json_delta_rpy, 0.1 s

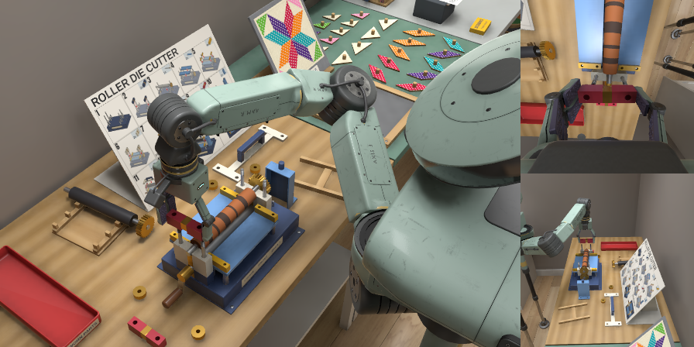R 597 85 199, 0 0 -100, -100 -5 0, 83. Base. Camera 58 607 1022, 42 -60 -68, -81 -58 1

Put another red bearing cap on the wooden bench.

{"arm": {"position": {"x": 18.9, "y": 9.2, "z": -0.9}, "rotation": {"roll": 0.1, "pitch": 0.0, "yaw": 7.3}, "grip": 0.62}}
